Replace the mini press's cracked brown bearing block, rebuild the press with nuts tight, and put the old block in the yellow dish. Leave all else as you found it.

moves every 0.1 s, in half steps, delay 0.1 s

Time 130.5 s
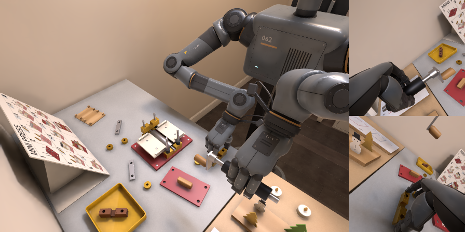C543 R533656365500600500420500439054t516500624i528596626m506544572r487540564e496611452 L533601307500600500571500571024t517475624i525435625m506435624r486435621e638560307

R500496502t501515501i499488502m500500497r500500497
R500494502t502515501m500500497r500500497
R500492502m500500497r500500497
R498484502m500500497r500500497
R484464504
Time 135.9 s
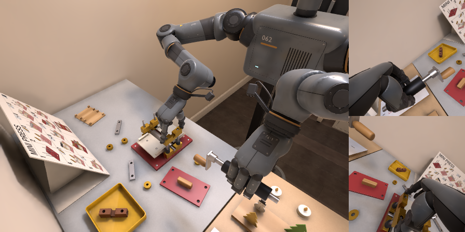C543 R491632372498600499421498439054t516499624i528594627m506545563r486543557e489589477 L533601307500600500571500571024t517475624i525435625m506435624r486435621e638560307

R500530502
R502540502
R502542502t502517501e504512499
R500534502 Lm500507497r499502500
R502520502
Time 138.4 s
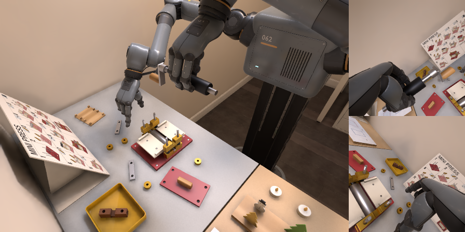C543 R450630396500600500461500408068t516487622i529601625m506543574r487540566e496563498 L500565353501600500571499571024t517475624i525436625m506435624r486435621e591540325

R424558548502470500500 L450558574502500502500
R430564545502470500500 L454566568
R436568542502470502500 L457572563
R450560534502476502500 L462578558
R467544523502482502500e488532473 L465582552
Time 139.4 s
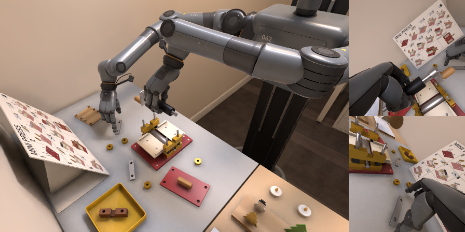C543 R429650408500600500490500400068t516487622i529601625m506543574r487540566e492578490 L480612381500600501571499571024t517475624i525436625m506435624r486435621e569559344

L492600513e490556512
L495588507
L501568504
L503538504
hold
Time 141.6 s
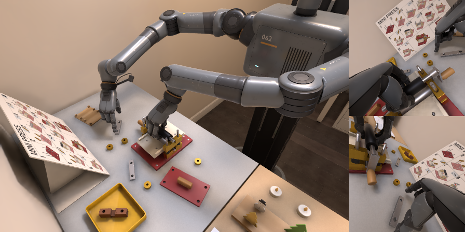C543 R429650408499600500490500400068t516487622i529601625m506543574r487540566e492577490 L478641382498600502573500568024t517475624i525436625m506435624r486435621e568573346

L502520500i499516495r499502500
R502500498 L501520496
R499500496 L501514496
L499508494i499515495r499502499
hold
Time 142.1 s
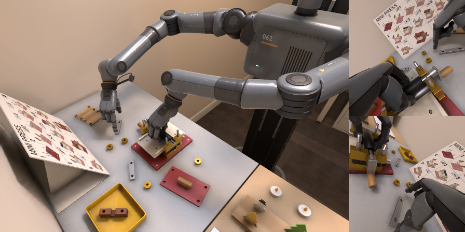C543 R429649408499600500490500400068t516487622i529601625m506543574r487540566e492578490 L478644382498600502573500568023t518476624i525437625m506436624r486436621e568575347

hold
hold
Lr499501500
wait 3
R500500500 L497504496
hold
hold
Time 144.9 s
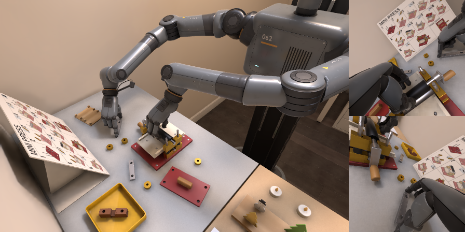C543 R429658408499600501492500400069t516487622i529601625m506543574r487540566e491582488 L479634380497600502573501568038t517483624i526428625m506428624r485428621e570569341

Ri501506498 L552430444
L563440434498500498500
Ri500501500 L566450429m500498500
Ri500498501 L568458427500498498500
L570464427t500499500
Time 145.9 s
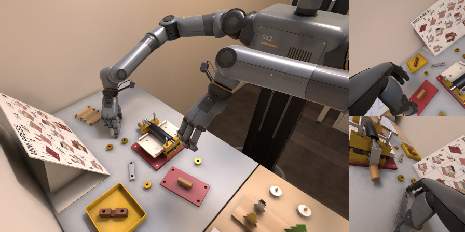C543 R429658408499600501492501400071t516487622i529605624m506543574r487540566e491582488 L514608343498600501572501569058t517491624i527416625m506416625r484416621e611555311

L572478425
L573480422
L573480422
L573484422498498498500
L571484423
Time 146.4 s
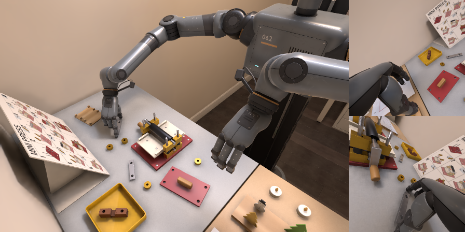C543 R429658408499600501492501400071t516487622i529605624m506543574r487540566e491582488 L534603322499600501572500570058t517491624i527416625m506416625r484416621e639552308

L571484423
L571486423
L565488432
L552490444
L529494467500498498500
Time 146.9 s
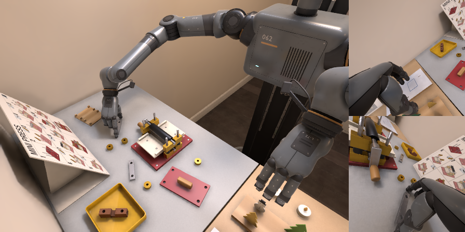C543 R429657408499600501492501400071t516487622i529605624m506543574r487540566e491582488 L552599302499600500571500570058t517491624i527416625m506416625r484416621e660550314

hold
hold
hold
hold
hold
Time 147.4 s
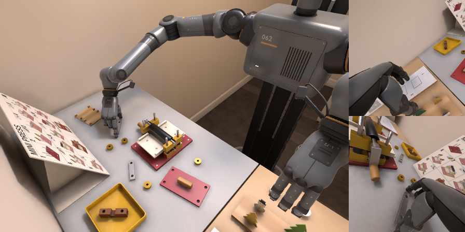C543 R429658408499600501492501400071t516487622i529605624m506543574r487540566e491582488 L554599300500600500571500571058t517491624i527416625m506416625r484416621e661550314

hold
L500502500
hold
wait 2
Rt500505501i499495501
Rt500511502i499489501
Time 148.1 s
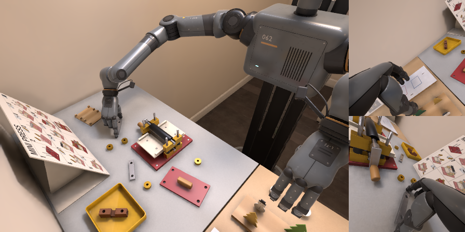C543 R429658408499600501492501400070t516488622i529605624m506543574r487540566e491582488 L555599300500600500571500571058t517491624i527416625m506416625r484416621e661550314

Rt500510501i499489500
Rt500512500i499490499
Rt500511500i500503500
Rt501503501i500496501
Rt501504502i499489502m500500498r500500498
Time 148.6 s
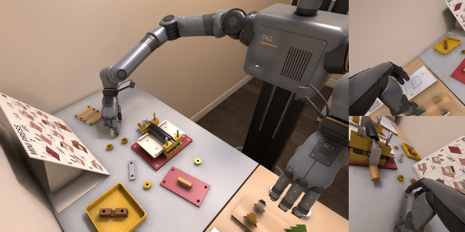C543 R429658408499600501492501400053t516501623i528598625m506543574r487540566e491582488 L555599300500600500571500571058t517491624i527416625m506416625r484416621e661550314

R500500500t501506501i499482501m500500497r500500497
R500500500t501510501i499486501m500500497
R500498502m500500497r500500497
R500494502t501512501m500500497r500500497
R500488500m500500497r500500497
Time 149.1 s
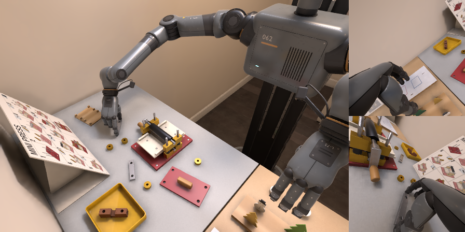C543 R429657408500600501492501400054t516498624i528593625m506544570r487540562e491582488 L555599300500600500571500571058t517491624i527416625m506416625r484416621e661550314

R506476497500506500500m500500497r500500497
R519460493498516500500
R533446489500524500500m500500497r500501497
R543436488500530500500
R546436485498534500500
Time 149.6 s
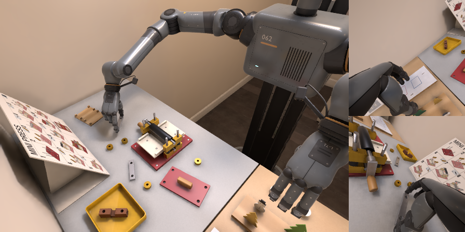C543 R433648407500600501478501402054t516499624i528593625m506544566r487541558e494572495 L554599300500600500571500571058t517491624i527416625m506416625r484416621e661550314

R550440484498534500500m500501498r500501499
R554442482500534500500
R556442482500534498500
R556446482498534498500
R558448481498534500500
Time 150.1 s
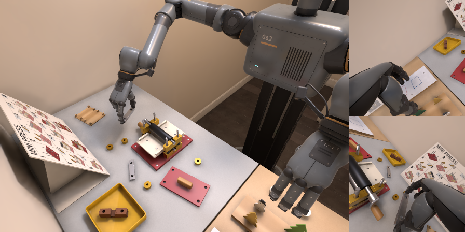C543 R448632402499600501449501414054t516499624i528593625m506545564r487542557e499559501 L554599300500600500571500571058t517491624i527416625m506416625r484416621e661550314

R562452479500534500500
R563456478500534498500
R562464479500532498500
R556478482500528498500
R541488488500520498500
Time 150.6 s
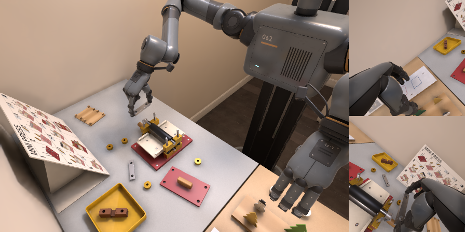C543 R464621397500600502425501433054t516499624i528593625m506545564r487542557e500556501 L555599300500600500571500571058t517491624i527416625m506416625r484416621e661550314

R519496495
R504498499500502500500
hold
hold
R501510496504500501500
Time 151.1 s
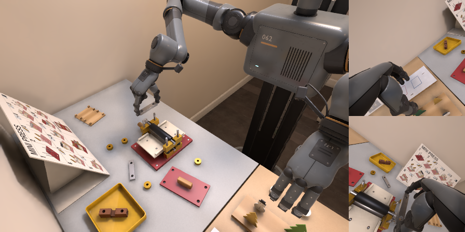C543 R468620396500600502421501439054t516499624i528593625m506545564r487542557e499557500 L554599300500600500571500571058t517491624i527416625m506416625r484416621e661550314

R501522494509502505500
R501526496
R500524498502500502500
R500524502
R502522502e498506498
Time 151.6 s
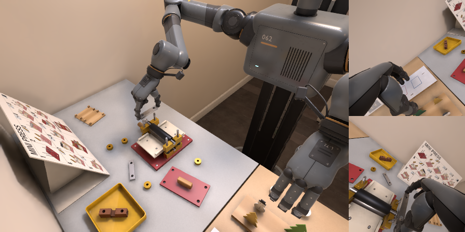C543 R468626395498600506421502439054t516499624i528593625m506545564r487542557e496564498 L554599300500600500571500571058t517491624i527416625m506416625r484416621e661550314

R500516500e498502498
R498508500
R498506500
R498506500
R500506500
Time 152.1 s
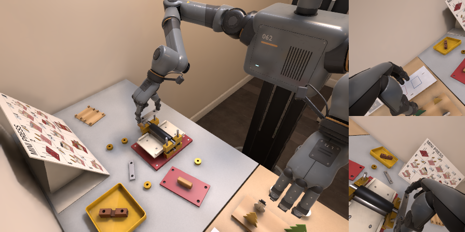C543 R468629395498600506421502439054t516499624i528593625m506545564r487542557e496565498 L554599300500600500571500571058t517491624i527416625m506416625r484416621e661549314

R502506500
hold
hold
hold
R502506500
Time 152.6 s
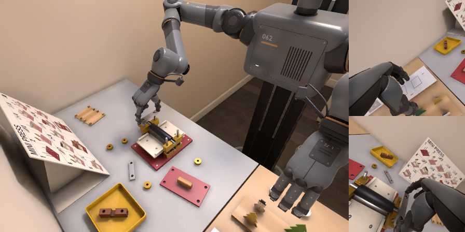C543 R468631395498600506421502439054t516499624i528593625m506545564r487542557e496566498 L554599300500600500571500571058t517491624i527416625m506416625r484416621e661549314

R502514502
R502518502
R500516500t503512501r500501500
R500510500
hold
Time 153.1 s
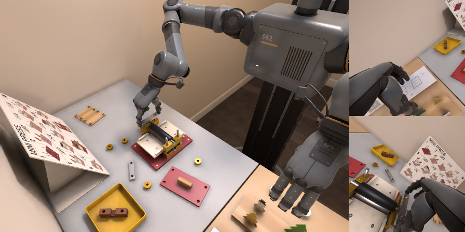C543 R468634396498600506421502439054t517499624i528594625m506545564r486543557e495568497 L554599300500600500571500571058t517491624i527416625m506416625r484416621e661549314

hold
hold
R502508500
R502516500
R502518500
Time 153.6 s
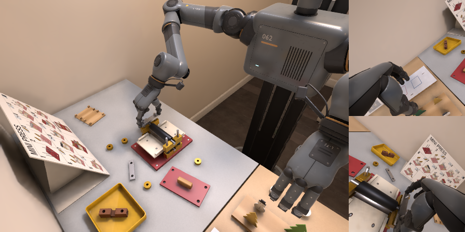C543 R468636396498600506421502439054t517499624i528594625m506545564r486543557e495569497 L554599300500600500571500571058t517491624i527416625m506416625r484416621e661549314

R502514500
R502508500
hold
hold
hold
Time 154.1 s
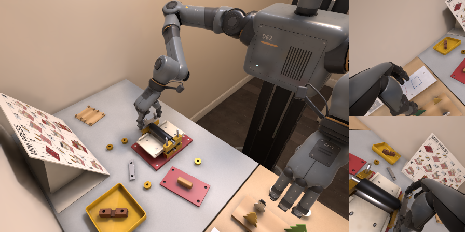C543 R468638396498600506421502439054t516499624i528594625m506545564r486543557e495570497 L554599300500600500571500571058t517491624i527416625m506416625r484416621e661549314

hold
R500498500t501508501i499491501
Rt501503500i500497500
Rt500499500i500501500
R500494500t500499500i500501500
R500476500t500498500i500502500
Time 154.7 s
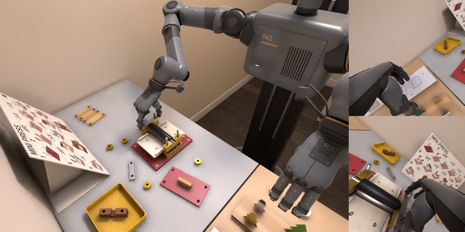C543 R468638396498600506421502439056t516498624i528595625m506545564r486543557e495570497 L554599300500600500571500571058t517491624i527416625m506416625r484416621e661549314

R500456498500498500500t500498500i500502500
R496444486500486500500t500495500i500505500m500500502r500499502
R490444471500474500500t501491499i501508499m500500506r500499505
R481460454500468498500m500498507r500499505
R477478439498466498500m500499507r500499505 L498500500
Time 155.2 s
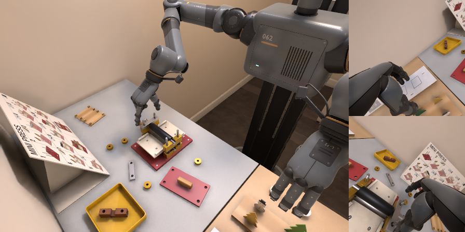C543 R467626391497600505429502429068t517490623i529604624m506544568r487542560e494566495 L555599300500600500571500571058t517491624i527416625m506416625r484416621e661549314

R474496431498466498500m500500505r500499505
R473508429498466498500m500501504r500499504
R475516431498466500500
R476524433498466500500
R476530437498464500500r500500501
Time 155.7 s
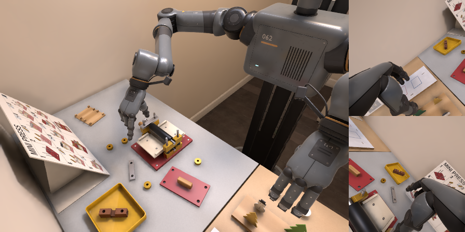C543 R460627373498600503456502410071t517487622i529605624m506544575r487541566e488577480 L554599300500600500571500571058t517491624i527416625m506416625r484416621e661549314

R479536438498464500500
R479544442498466498500
R480550448500466498500
R483556456500466500500
R487560466498466500500
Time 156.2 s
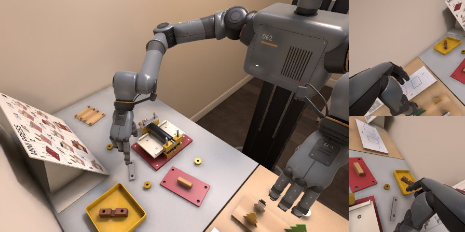C543 R454638357500600501487501401071t517487622i529605624m506544575r487541567e486586463 L554599300500600500571500571058t517491624i527416625m506416625r484416621e661549314

R491558479498470498500
R494548489498478500500
R499528496500488500500
R500508500500496500500
hold
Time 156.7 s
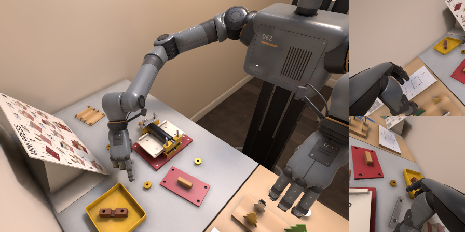C543 R452650352501600500508500400071t517487622i529605624m506544575r487541567e487591455 L554599300500600500571500571058t517491624i527416625m506416625r484416621e661549314

hold
hold
hold
R498502502
hold
hold
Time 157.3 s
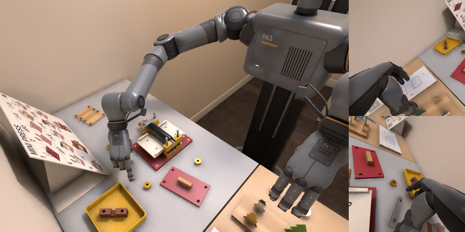C543 R452650352500600500508500400071t517487622i529605624m506544575r487541567e487591455 L554599300500600500571500571058t517491624i527416625m506416625r484416621e661549314

hold
R500518500500498500500
R500534498500496500500
R500538498500496500500
R498532500
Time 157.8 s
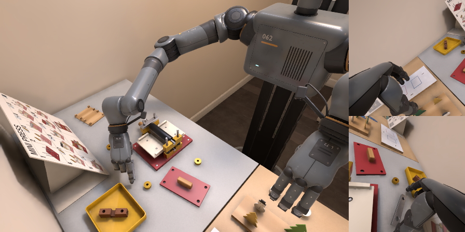C543 R452656352500600500510500400071t517487622i529605624m506544575r487541567e488593453 L554599300500600500571500571058t517491624i527416625m506416625r484416621e661549314

R500520502
hold
hold
hold
Rt500502501i500498501
Rt500508501i499492501
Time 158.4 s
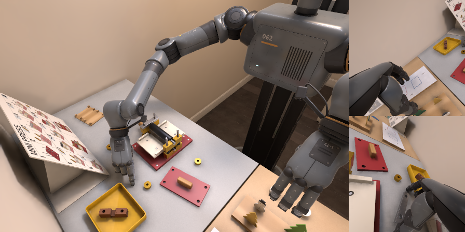C543 R452658352500600500510500400070t517488622i529605624m506544575r487541567e488594453 L554599300500600500571500571058t517491624i527416625m506416625r484416621e661549314

Rt500511501i499488501
Rt500511501i499490500
Rt499512500i499492499
Rt500503500i500501500
R500502500t501506501i500496502m500500499r500500499
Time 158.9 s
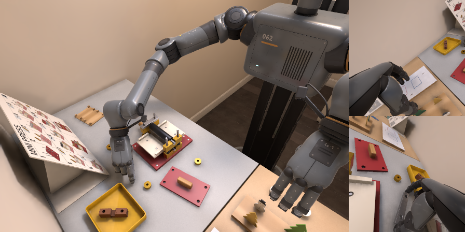C543 R452658352500600499510499400054t516500623i528596625m506544575r487541567e488594453 L554599300500600500571500571058t517491624i527416625m506416625r484416621e661549314

Rt501509501i499490502m500500497r500500497
Rt501511501i499487502
R500500500t501512501i499487501m500500497r500500497e498494500
R500496500m500500497r500500497e496490499
R500492500m500500497r500500497
